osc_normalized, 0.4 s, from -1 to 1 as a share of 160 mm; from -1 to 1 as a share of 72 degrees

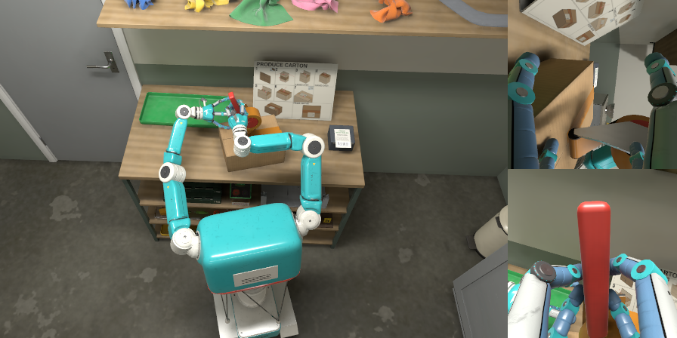R 526 -44 367, 100 -6 3, -3 -84 -54, 28, tips 0 -17 121, 23 0 122, 0 25 122, -17 0 122. L 639 -22 189, -2 -97 -25, 71 -18 68, 126, tips 0 72 124, 73 0 123, 0 -67 125, -73 0 123. Base. Camera -605 119 1642, 53 -11 -84, -21 -98 0

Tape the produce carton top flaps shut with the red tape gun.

[0.005, 0.599, -0.046, -0.142, 0.002, -0.002, 0.79, 0.000, 0.000, 0.000, 0.000, 0.000, 0.000, 0.000, 0.000, 0.000, 0.000, 0.000, 0.000, 0.000, 0.000, 0.000, 0.000, 0.000, 0.000, -1.00, 0.000, 0.000, 0.000, 0.000, 0.000, 0.000, 0.000, -0.016, -0.004, 0.000, 0.000, 0.000, 0.000, 0.000, 0.000]
